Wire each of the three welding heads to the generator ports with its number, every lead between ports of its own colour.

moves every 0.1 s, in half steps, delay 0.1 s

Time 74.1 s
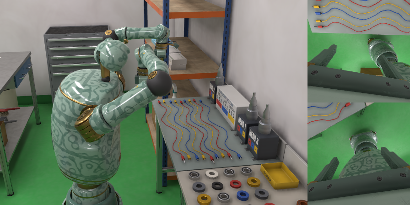C523 R492646600501600500494500400110e507599529 L514645711501600500493500400110e442599720

hold
R497496499 L497496499
R497486499e491482500 L497486499e495476494
R497472499e483466497 L496470500e492454488
R496460500e480454496 L496458500e492440486
R496452500501500497500e479450497 L496452500499500498500e493436485
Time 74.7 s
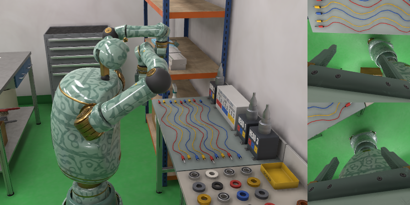C523 R492643600501600500494500400110e505595529 L514642711501600500493500400110e441594718

R500446500e477446497 L498446501e494436487
R500448500e479448497 L498448501e496442491
R497452499e481452498 L500452500e499450498
R499456498e484454499 L500456500e498450496
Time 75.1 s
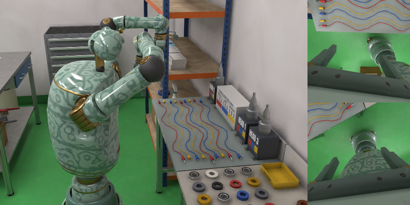C523 R492631600502600500494500400110e501584528 L513631712501600500493500400110e440580715

R500458500e484454499 L500458500e497448495
R500458500e485456500 L500456500e498450496
R499454498e484454499 L500454500e500454500
R499456498e486454498 L500456500e499452498
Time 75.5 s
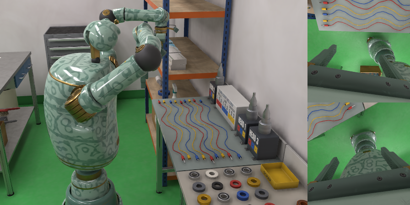C523 R492622601502600500494500400110e497574528 L513621712501600500493500400110e440569715

R500458500e487456500 L499458498e501452497
R502456499e487454500 L500454500e500454500
R502456499e487456500 L500456500e502454499
R500456500e489456501 L500456500e502454499
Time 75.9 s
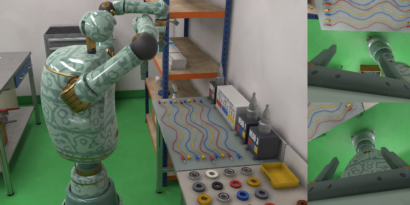C523 R492613600502600500494500400110e494564528 L513612711501600500493500400110e440559715

R500462500501500502500e491458500 L500462500e503456501
R502472499e496464500 L500474500e504464505
R502486499 L502486499501500502500e503480503
hold
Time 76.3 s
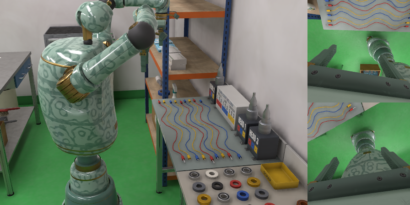C523 R492605600501600501494501400110e492555527 L514604712501600500493500400110e441550715

L502498499500500500500
hold
hold
hold
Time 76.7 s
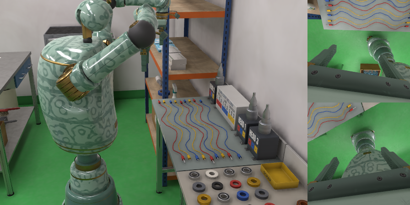C523 R493605600501600501494501400110e493555527 L514604711501600500493500400110e441549715

L498500501
L497506503500498500500
L496516511501496502500e501512513
L495530518503494505500e506524522
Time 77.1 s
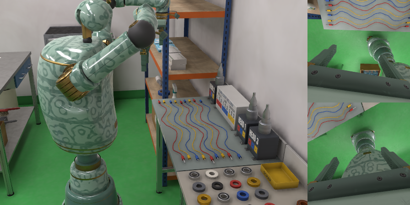C523 R492604600501600501494501400110e493555527 L514604712501600500494500400110e441550715

L495544527503492507500e508536527
L493558532503488507500e511548533
L492570535506486508500e510558537
L492582535509486509500e514568540
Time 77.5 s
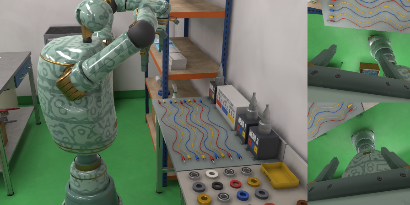C523 R492605600501600501494501400110e493555527 L513614717496600502500502400110e443557721

L493594532509484509500e517582541
L493604527509482509500e518594538
L494616520510482508500e520608535
L498620510514484507500e517612527
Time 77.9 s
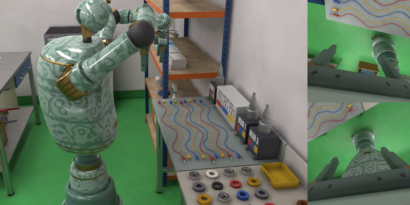C523 R492604600501600501494501400110e493555527 L511634724489599507512508401110e446575729

L502626499515484504500e524620518
L504630485515482500500e522630510
L508628470516482497500e518636496
L512624455516482492500e520638482
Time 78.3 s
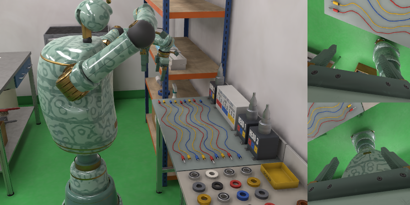C523 R492604600501600501494501400110e492555527 L512660725484598514524518405110e450600734

L518616439517482488500e521634468
L519608427515482484500e518630457
L523594415511482482500e514624445
L525582405510482478500e512616435
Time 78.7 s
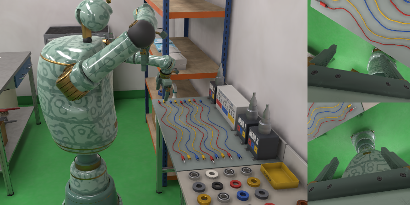C523 R492604600501600501494501400110e492555527 L515686713488597523539526412110e455629727

L524566399509480476500e511606427
L524552394505480473500e508598422
L524536394505480472500e506584418
L521524398504478474500e504572417
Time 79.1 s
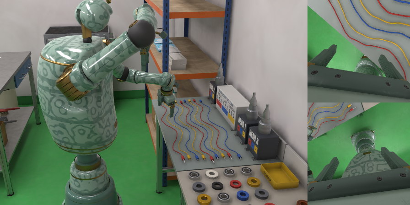C523 R492604600501600501494501400110e492555527 L521701692501596528556523421110e457653712

L519514403500478476500e503560420
L515506412498480477500e501550425
L513498423499482478500e499540435
L511492433498484481500e499532441
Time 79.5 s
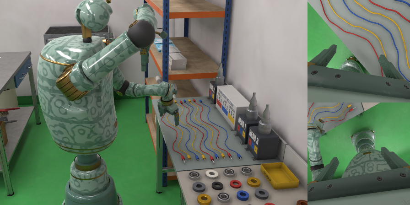C523 R492604600501600501494501400110e492554527 L525705672513595530572512431110e458666695

L509490448497488484500e498522453
L506492460497490488500
L503494472498492492500
L500496487
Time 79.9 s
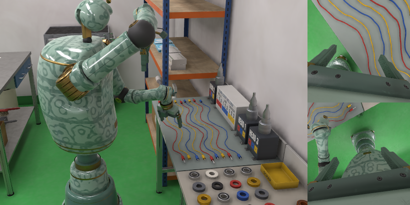C523 R492604600501600501494501400110e492554527 L527703660521593530579502439110e458672684

L500498496
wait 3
R498500501
R495502504501500502500
R490504511504502505500
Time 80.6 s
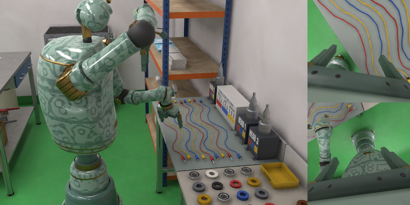C523 R492604600501600501494501400110e492554527 L527703658522593530580500441110e459672682

R487506519510502508500
R481508526516502510500
R473508532519504513500
R466508540522508519500
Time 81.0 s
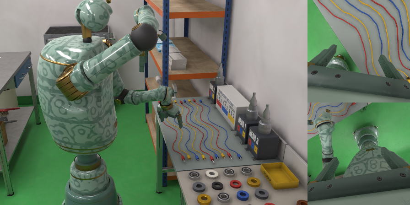C523 R490606604495600507492507401110e495558528 L527703659522593530580500441110e459672682

R461504544524510524500
R454498549529510531500
R447488553534512535500e527560496
R444478554534516541500
